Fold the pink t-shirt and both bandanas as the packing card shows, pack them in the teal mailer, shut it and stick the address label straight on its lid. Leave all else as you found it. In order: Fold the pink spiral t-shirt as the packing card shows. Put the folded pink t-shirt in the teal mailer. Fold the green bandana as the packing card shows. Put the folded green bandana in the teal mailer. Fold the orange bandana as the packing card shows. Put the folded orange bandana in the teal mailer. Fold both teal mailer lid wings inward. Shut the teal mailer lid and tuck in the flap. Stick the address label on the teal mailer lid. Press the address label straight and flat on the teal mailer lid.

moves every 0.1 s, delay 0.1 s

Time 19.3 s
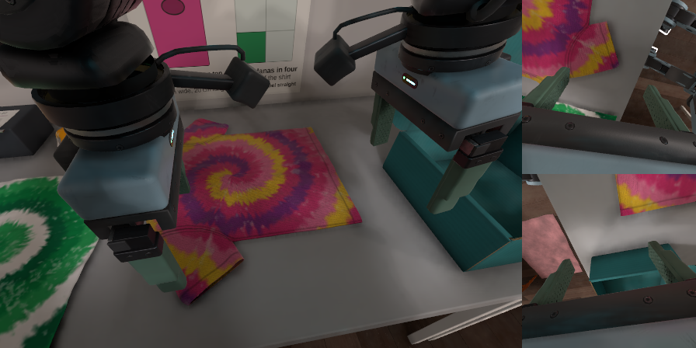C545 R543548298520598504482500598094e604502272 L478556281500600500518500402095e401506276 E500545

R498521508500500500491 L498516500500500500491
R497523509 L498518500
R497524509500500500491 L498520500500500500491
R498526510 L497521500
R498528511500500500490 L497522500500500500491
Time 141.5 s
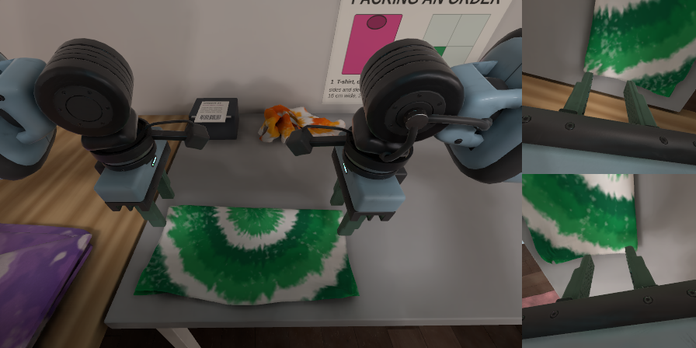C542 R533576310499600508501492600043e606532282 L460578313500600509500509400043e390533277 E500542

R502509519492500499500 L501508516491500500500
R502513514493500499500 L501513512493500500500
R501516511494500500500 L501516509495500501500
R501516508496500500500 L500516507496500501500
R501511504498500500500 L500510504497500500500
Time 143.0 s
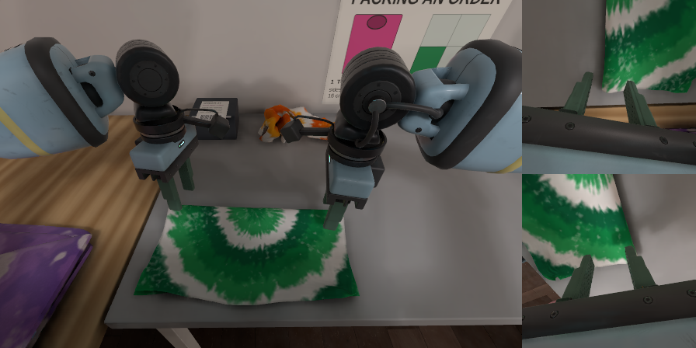C542 R529578310497600502525498597043e602534284 L465580321501600491474492404043e401535284 E500542

R488488481504517501503e496487500 L511487502499516498503
R488488481504517501500e494488501 L512488502499517498500
R488488483504518501500e493488502 L512489503498518499500
R488490484505518501500e491488502 L512490502498518499500
R488491485505517501500e491488502 L512491502499517498500
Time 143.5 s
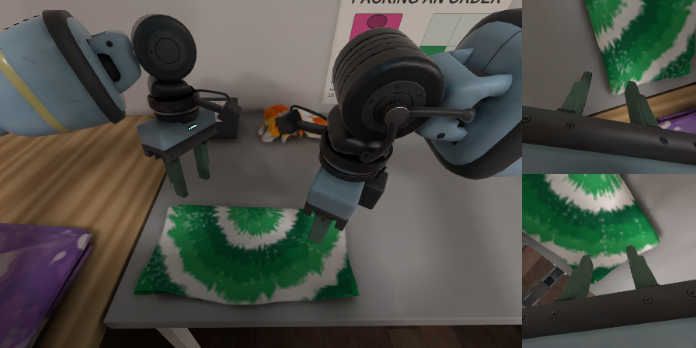C542 R523572301498599512555491583046e599527285 L472573322500599488445490417046e408533287 E500542

R488494487504516501500e487489503 L512494501499516498500
R488497490503516501500e487490503 L512497500498515498500e512494503
R487499492504516501500 L512498499498516498500e511490502
R487500493504516502500 L512501499499516499500e511493502
R485501494503516503500 L514502498500516498500
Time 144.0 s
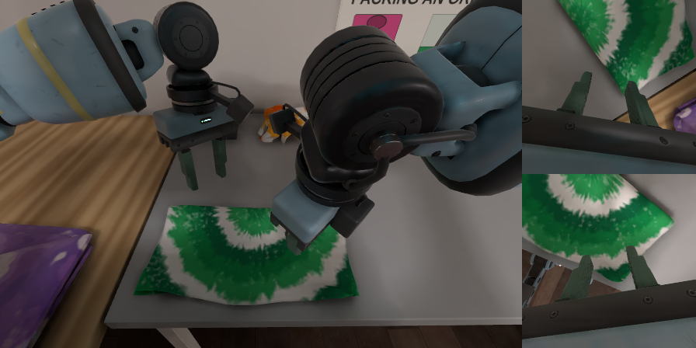C542 R516570295501598520578487562046e592522286 L478572322499599485422490438046e415530289 E500542

R484503495503517503500 L515504498499517498500
R482503495503518503500 L515504497499518497500
R482505494503518504500 L515505496499518497500
R482506494503518505500 L516506495499518497500
R483506495503518505500 L516507495499518497500
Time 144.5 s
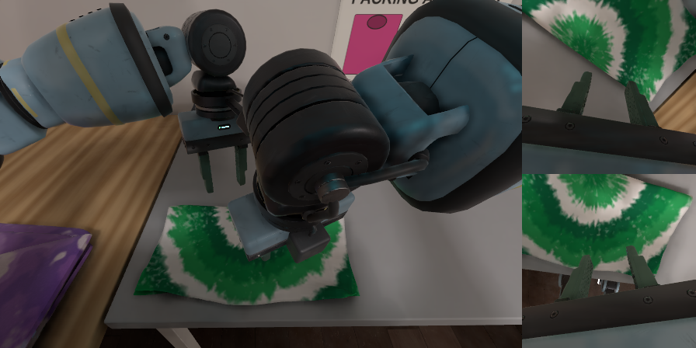C542 R507572292502597525594490532046e582520289 L486574320499599483406494467046e421532291 E500542

R483506496503517504500 L515508495500517497500
R483507496503516504500 L514507496500516497500
R484508496502514504500 L514508496500515498500e511502502
R486508497502513504500 L513509496499514498500
R489508497501511504500e488499501 L510509496499512498500
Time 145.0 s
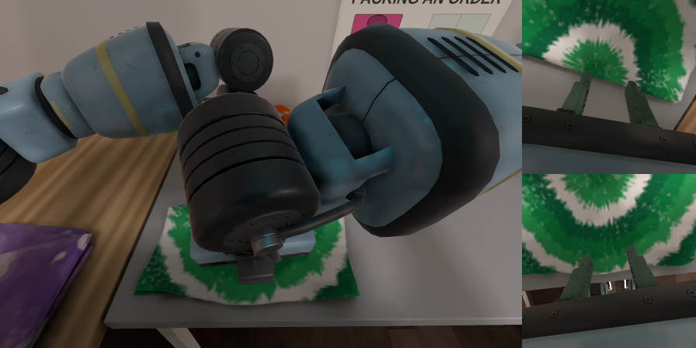C542 R498576290502595530600496504046e571520291 L494578318499598483400498496046e427534292 E500542

R491508498501509503500 L508509497500509498500
R493509499501506502500 L506509498500506499500
R495510499501504501500 L504510499500504499500
R498510499500502501500 L502511500
R500511500 L500512500
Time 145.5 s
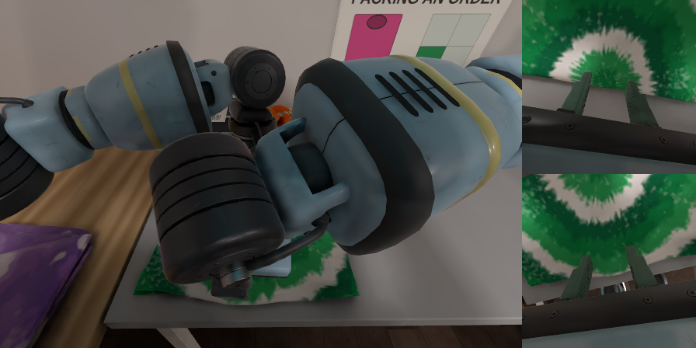C542 R495581289502595531600500493046e567522291 L497583317499598483400500507046e429538292 E500542

R501513500 L499513500
R500514499 L500514500
R499513499 L500513500
R500512500 L500511500
R500507500 L500507500
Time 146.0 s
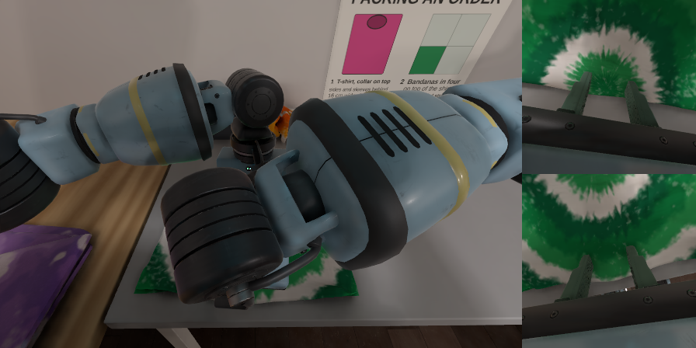C542 R495588289502595531600500493046e567526292 L497590317499598483400500507046e428542293 E500542

hold
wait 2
R500501501
R500502501
R500502500
R500502500 L500503500
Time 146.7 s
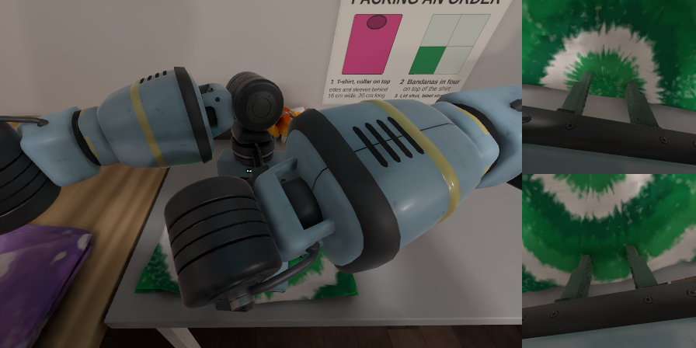C542 R495589289502595531600500493046e567527293 L497590317499599483400500507046e428542293 E500542

R500502500500500500495 L500503500500500500495
hold
hold
hold
R500502500500500500495 L500503500499500500495
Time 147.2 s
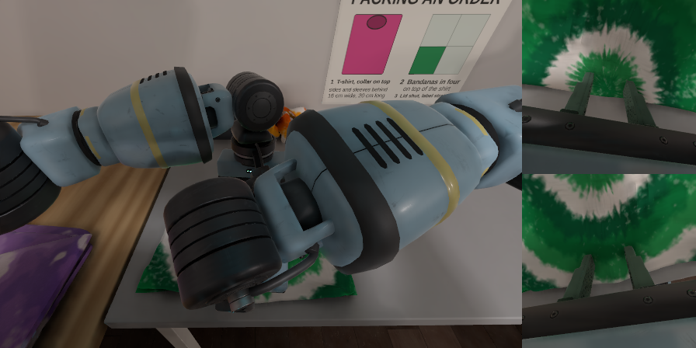C542 R495589289502595531600500493041e567527293 L497590317499599483400500507042e428542293 E500542

hold
hold
hold
R500502501500500500496 L500503500500500500496
hold
R500502500500500500497 L499503500500500500497
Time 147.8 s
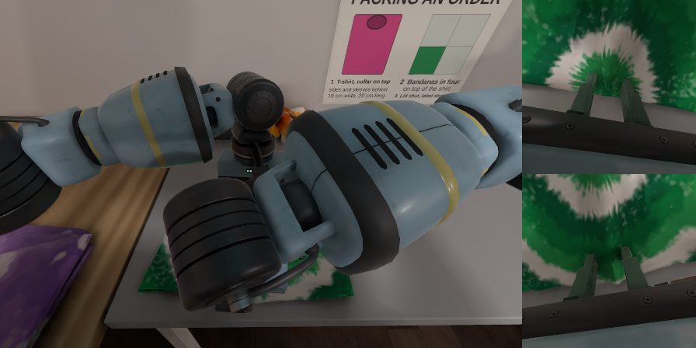C542 R495589289502595531600500493033e567527293 L497590317499599483400500507033e428542293 E500542

hold
R500502500500500500497 L500503500499500500497
hold
hold
L500503500500500500500
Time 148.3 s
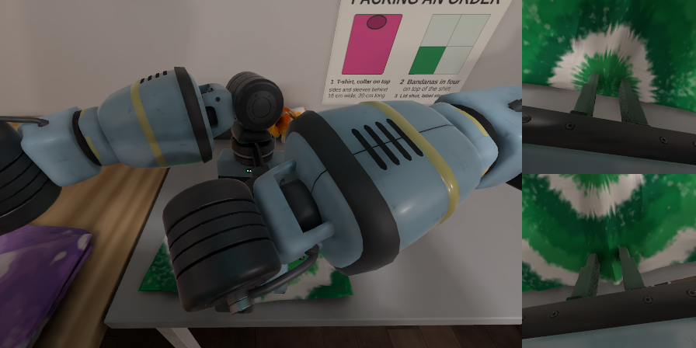C542 R495589289502595531600500493028e567526293 L497590317499598483400500507029e428542293 E500542

R500502501499500500495 L500503500500500500495
hold
L500503500500500500497
R500502500
R500502500500500500496 L499503500499500500497
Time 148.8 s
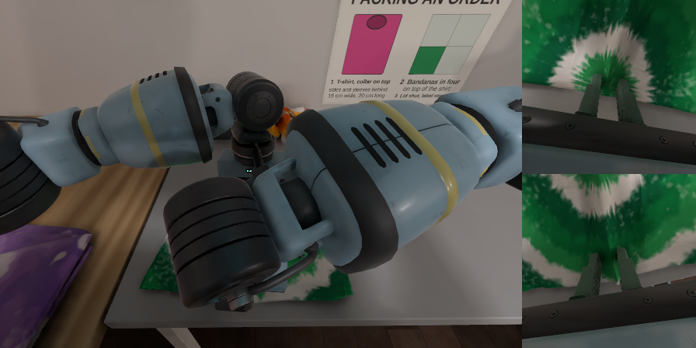C542 R495589289502595531600500493023e567527293 L497590317499599483400500507022e428542293 E500542

hold
R500502500500500500497
hold
R500502500500500500497 L500503500500500500495
hold
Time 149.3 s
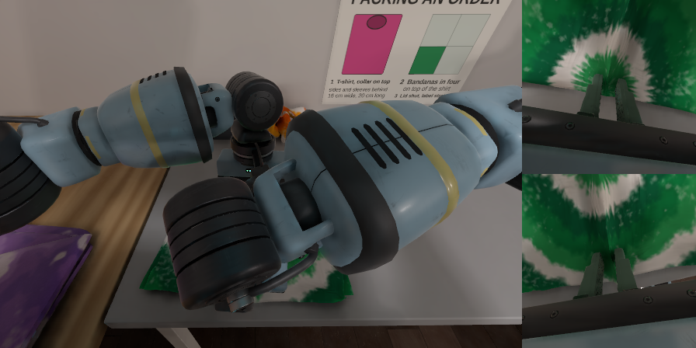C542 R495589289502595531600500493014e567527293 L497590317499599483400500507015e428542293 E500542

hold
hold
R500502501500500500494 L500503499500500500494
hold
L499503500499500500497
hold
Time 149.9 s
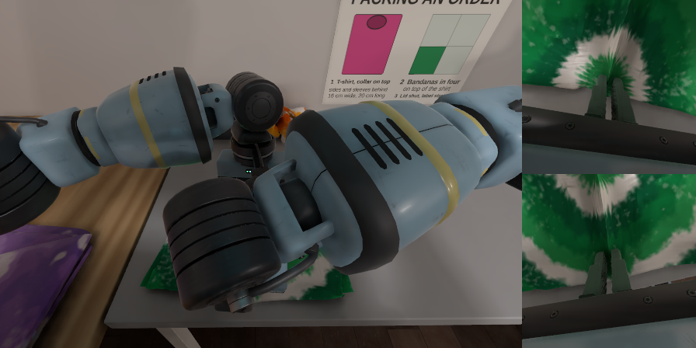C542 R495589290502595531600500493008e567527293 L497590317499599483400500508003e428542293 E500542

hold
hold
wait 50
R500497501500499500500 L499498501500499501500
R501491503 L499492503
R501485504500498500495 L499485504500498500500e502488500
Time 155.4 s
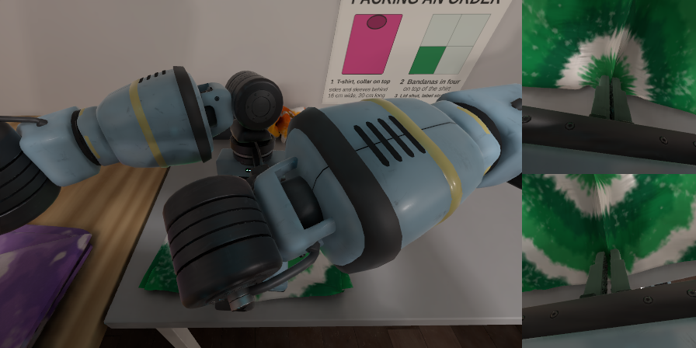C542 R495587290502595531600500494006e567526292 L497589317498598483400500507002e429541293 E500542

R501481505500498500500 L500480504500498500500
R501479505500498500500 L499478505500498500500
R502479505500498500500 L499479505500498500500
R502479505500498500500 L499479505500497500500
R502481505500498500500 L500481504
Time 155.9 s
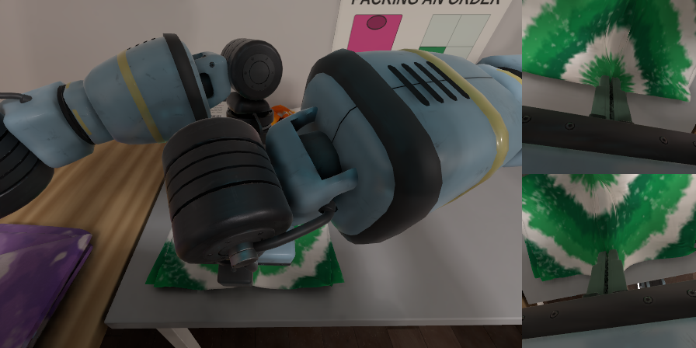C542 R496577292500595531600500498002e570521291 L496578320499598483400500502002e430535292 E500542

R501484504500498500500 L500484504500498500500
R500488503 L500488503
R500494502 L499494501
hold
L500500500
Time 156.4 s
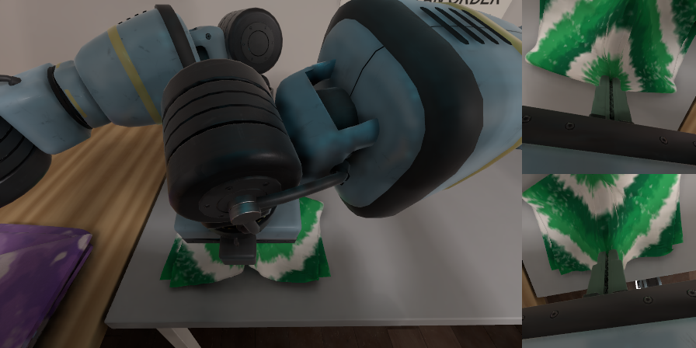C542 R496571294500595531600501499002e571519290 L496573321500598483400500501002e431533292 E500542

hold
R500500500500500500513
R500501500
R500501501500500500523
R500502502
R500503502500500500505
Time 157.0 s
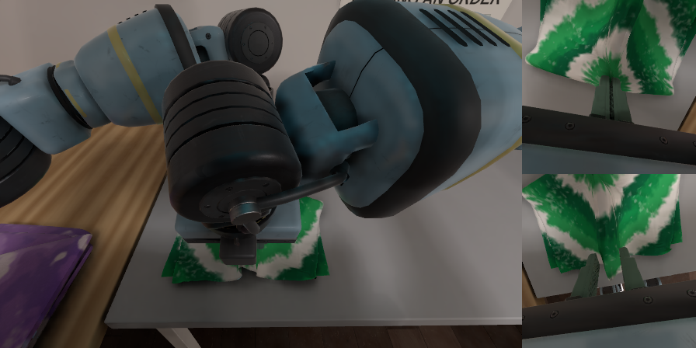C542 R496572294500595531600501499030e572519290 L496573321500598483400500501002e431533292 E500542

R500506502
R500510502500499500504
R500515502e500504501
R500517502500500500504e500507502
R500516502e499507502
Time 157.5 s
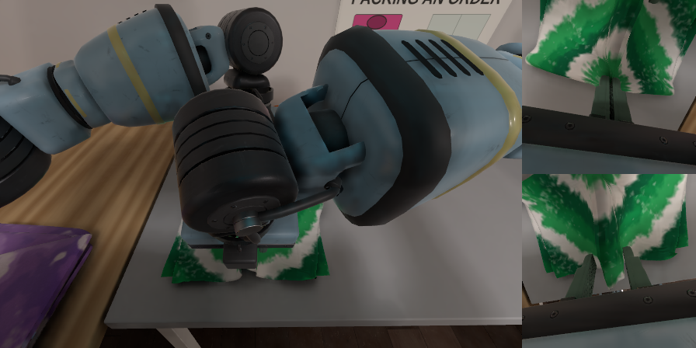C542 R496578295500595531600500500041e572521291 L496573321500598483400500501002e431533292 E500542

R500513502
R500507501
R500502500
hold
hold
R500500500500500500493
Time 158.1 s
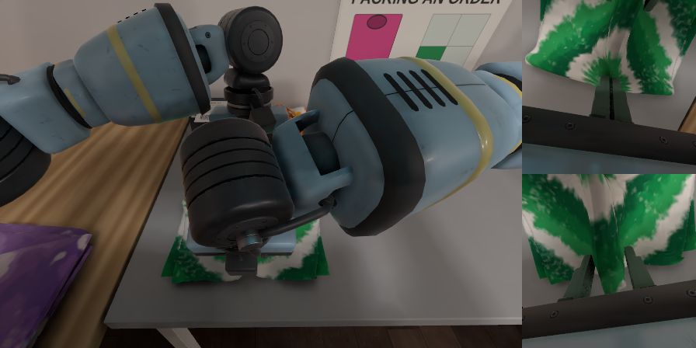C542 R496581296500595531600500500041e571523291 L496573321500598483400500501002e431533292 E500542

hold
R500501500
hold
R500500500500500500494
R500500501
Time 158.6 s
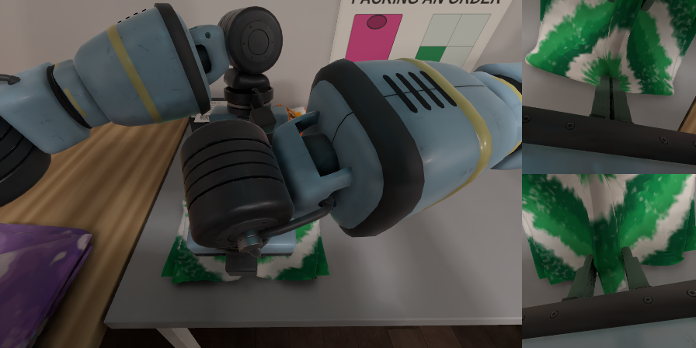C542 R496581296500595531600500500028e571523291 L496573321500598483400500501002e431533292 E500542

R500501501500500500492
R500502501
R500502501
hold
hold
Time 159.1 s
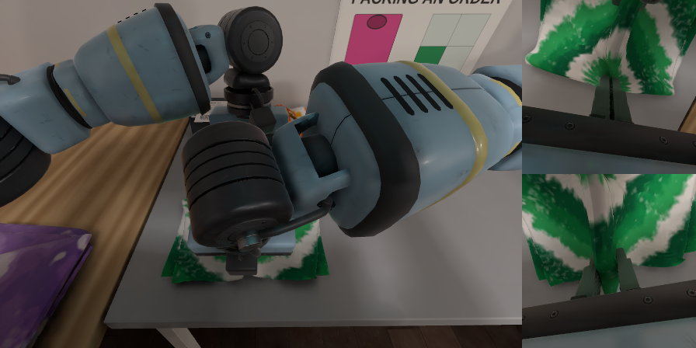C542 R496582296500595531600500500020e571524291 L496573321500598483400500501002e431533292 E500542

R500500500500500500493
hold
hold
hold
R500500500500500500495
hold
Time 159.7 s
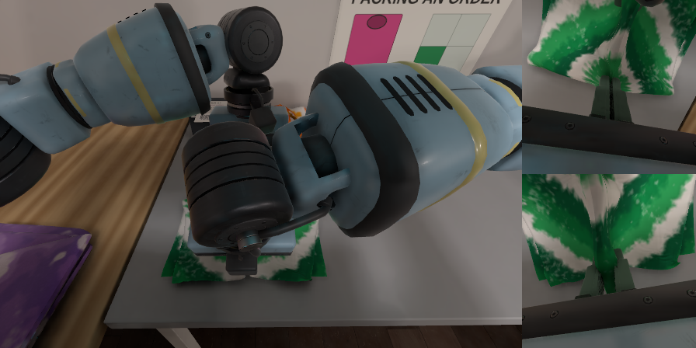C542 R496582296500595531600500500011e571524292 L496573321500598483400500501002e431533292 E500542

R500500500500500500494
R500500500500500500494
R500499500500500500495
R500499500500500500495
hold
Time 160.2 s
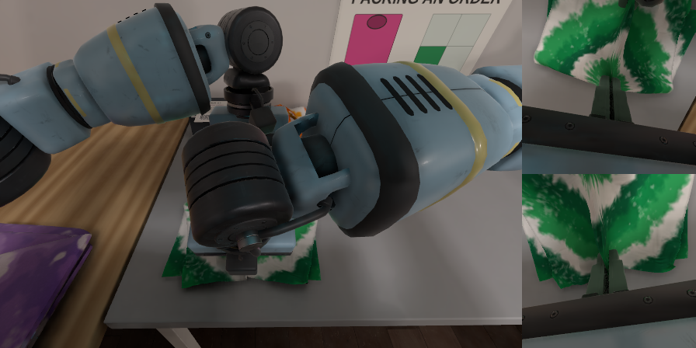C542 R496582296500595531600500500003e571523291 L496573321500598483400500501002e431533292 E500542

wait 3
R500496501500500499500 L500495501500499499500
R501491502500499497500 L500491503500499497500
R502487503500498496500 L499487504500499496500e497491499
R502485503500498496500 L499485504500498496500e497492499
R503483504500498496500 L499482504500498496500e498492499
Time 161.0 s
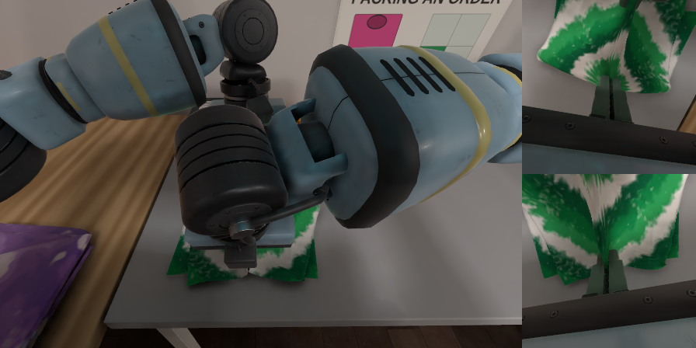C542 R497578297503595531600496501003e570520291 L496568322504598483400504499002e430530292 E500542

R503481504500498495500 L500481505500498495500
R504479504501498495500 L500479505500498495500
R504480504500498494500 L499480505500497495500
R504480505500497494500 L499480505501497494500
R503481505500497495500 L499482504501497495500
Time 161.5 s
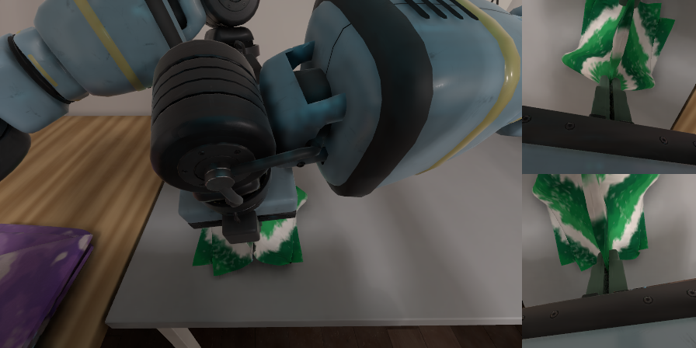C542 R498568299511594531599487505003e568514289 L496558325514598483401513494002e428527291 E500542

R502488503 L499488502500498497500
R501496501501500499500
hold
hold
hold
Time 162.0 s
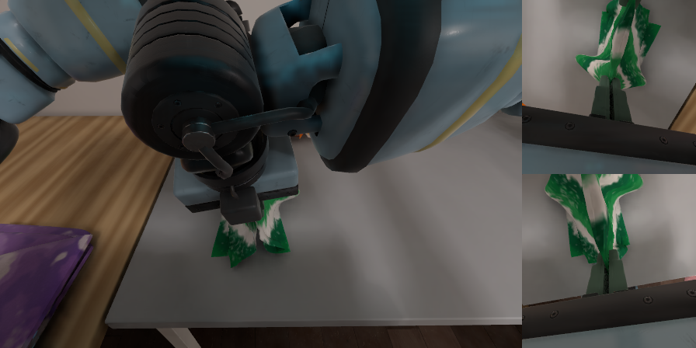C542 R499563300514594532598483507003e568512288 L495554326518597484402517492002e427526291 E500542

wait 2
R502493503500498498500 L500493501500499498500
R504486505500496496500 L499486502501497496500
R505484506501495495500 L498483501501495495500
R506485506501493495500 L497485500501493495500
R507485507501491495500 L496486501501491495500e486495496
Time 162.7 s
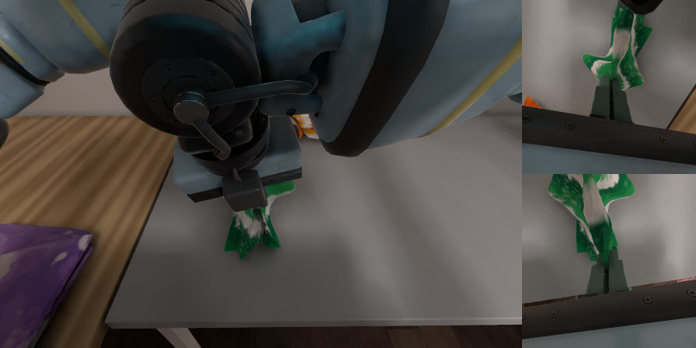C542 R501558302517593534597478513003e568509287 L495549326524596486403523487002e424525290 E500542

R508486508502488495500 L495487501501488495500e483494495
R509486509502486495500 L495487501501486495500
R509486509502484495500 L494486501501484495500
R510487510502483495500 L494487502502482495500
R509488510502482496500 L494488502502482496500
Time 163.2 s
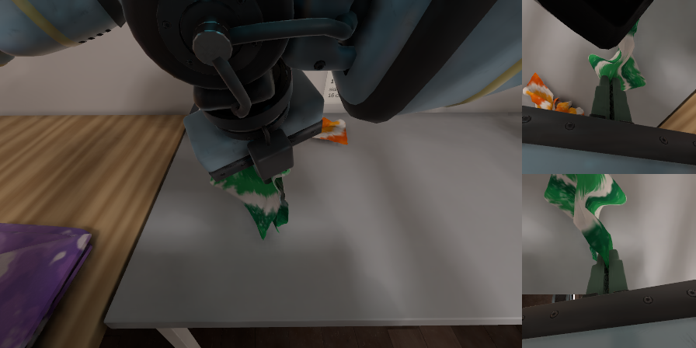C542 R505550307516590541588468536003e574506285 L492541327535593496412532464002e415522287 E500542

R509488510502481496500 L494488501502482496500
R508488510502482496500 L495488501502482496500
R506488510503483496500 L496489501502483496500
R505488510503483496500 L498489501502483497500e490490493
R505488510503484497500 L498489501502483497500
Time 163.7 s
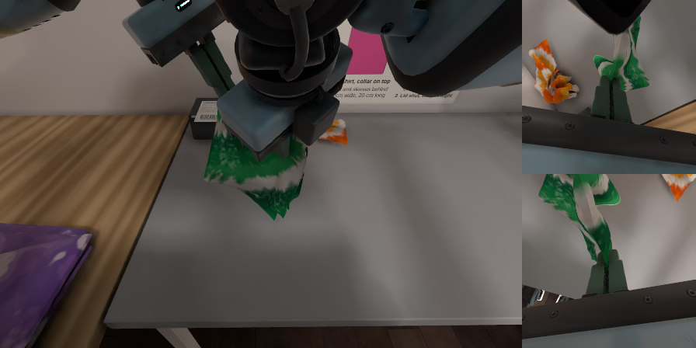C542 R509543312508587548569460561003e582506283 L489535327541590513431540439002e408519284 E500542

R504488511503484497500 L500489500503484498500
R503489512503484497500 L499489499503484498500
R502488512503483497500 L499489497503483498500
R502488512504483497500 L499489497504482498500
R502488513504482498500 L499489496504482498500
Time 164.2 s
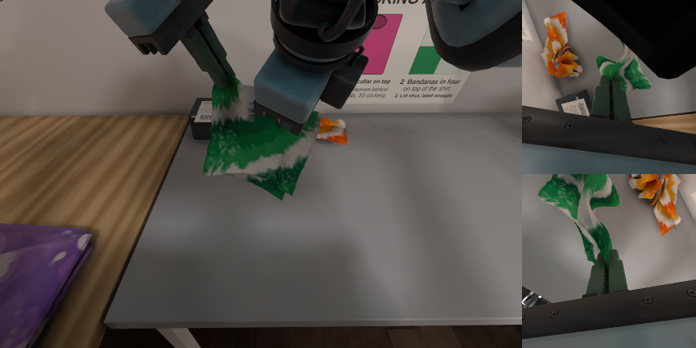C542 R511537318497584554545453576003e588507282 L489529327537587531455546423002e405514280 E500542

R502489513504483498500 L498489496504482498500
R501489513504483498500e511502496 L498490495504483499500e500484493
R501490512503484498500 L498490495504484499500e501483492
R501490511503485498500 L499491495504485499500e503486494
R501491510503487498500 L499492495503486499500e506493499
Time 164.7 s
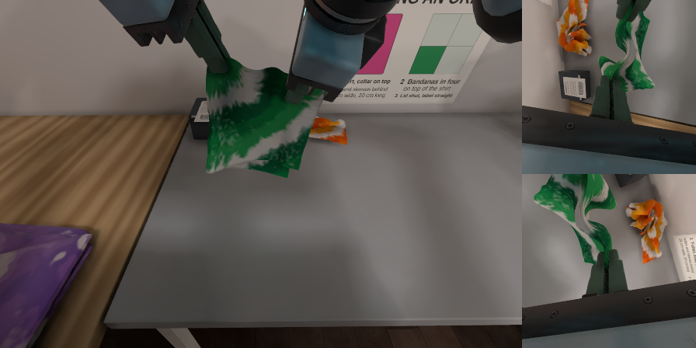C542 R512531325482581556517447583003e594509281 L488523324527583548483554417002e405506277 E500542

R501493509503488498500 L498493496502487500500e507499503
R501494507503490499500 L498494497502490500500e505499502
R501495505502493499500 L500496498502493499500
L500498498501496500500
R499499501500499500500
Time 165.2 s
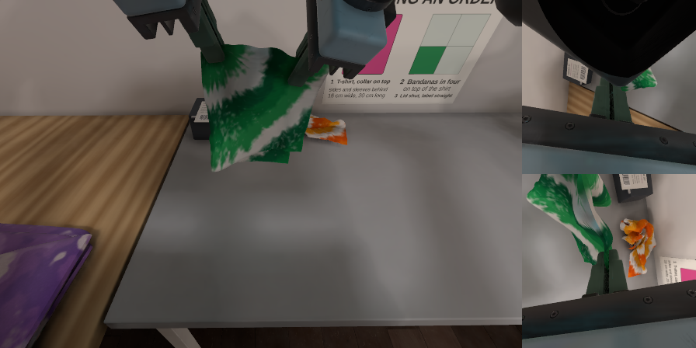C542 R512527329475579556501443582003e596511280 L487520323518581556499557418002e407505277 E500542

L500500500500500500500
hold
hold
hold
hold
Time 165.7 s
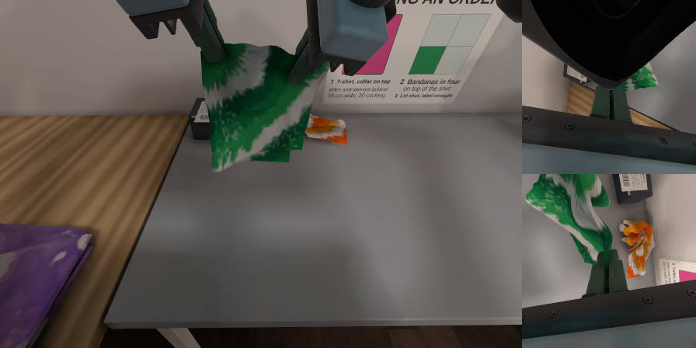C542 R512527329474579556501443582003e596511280 L487520322518581556499557418002e408505277 E500542

hold
hold
hold
hold
B499499500
B498496500
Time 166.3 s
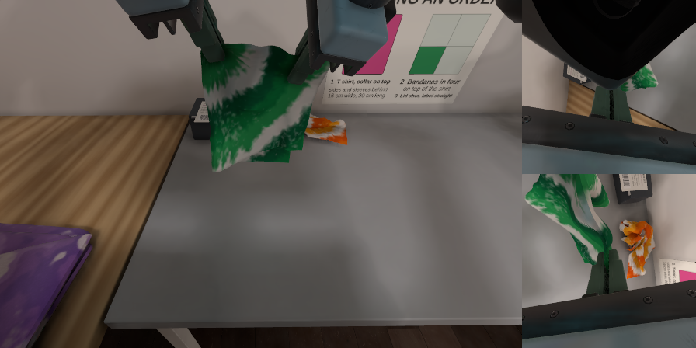C542 R512527329474579556501443582003e596511280 L487520322518581556499557418002e408505277 E500542

B496492500
B493488500
B491484500
L500499499 B489480499
B487476499
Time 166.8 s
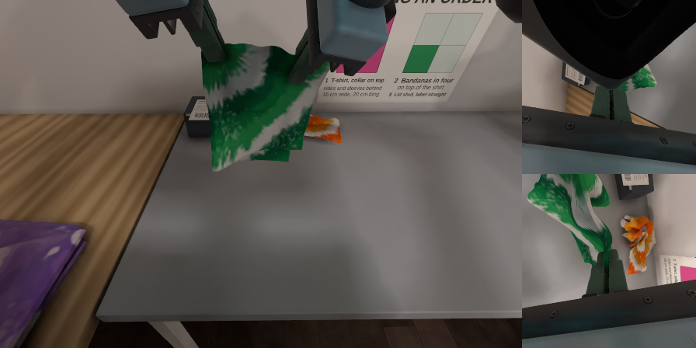C542 R512527329474579556501443582003e598511280 L487520322518581556499557418002e409505277 E500542

B486473500
R501500499 B484471500
B482469499
B481466499
B481464499
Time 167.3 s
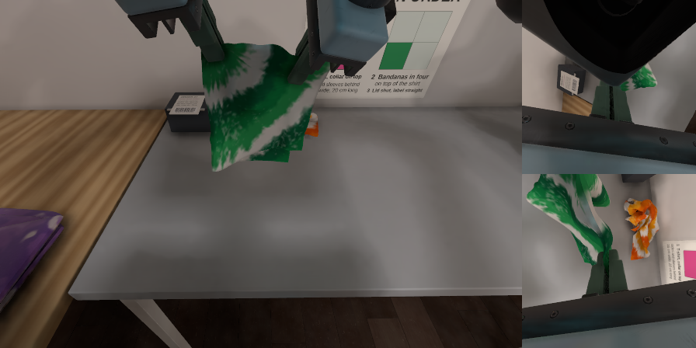C542 R512528329474579556501443582003e599511279 L487520322518581556499557418002e410505276 E500542

B480463500
B479462500
B479462499
B479462499
B479462499
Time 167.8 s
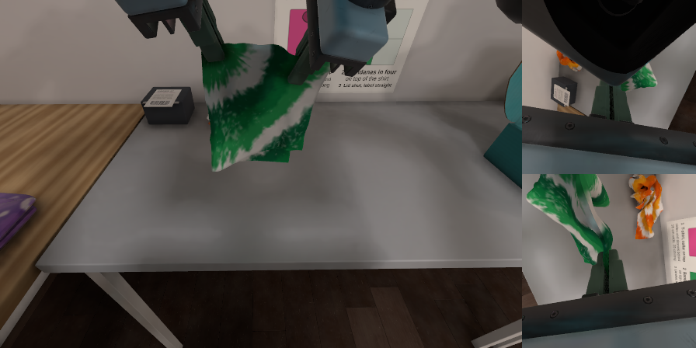C542 R512527329474579556501443582003e598511279 L487520322518581556499557418002e409505276 E500542

B480463500
B481464499
B482466499
B482468499
B484471500
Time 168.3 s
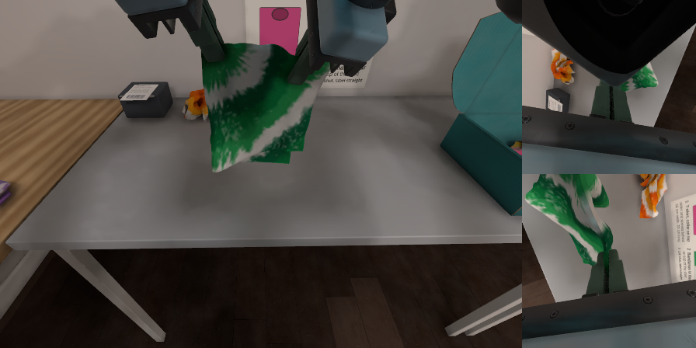C542 R512528329474579556501443582003e598511279 L487520322518581556499557418002e409505276 E500542

B485473500
B487477500
B489480500
B491484499
B493487499
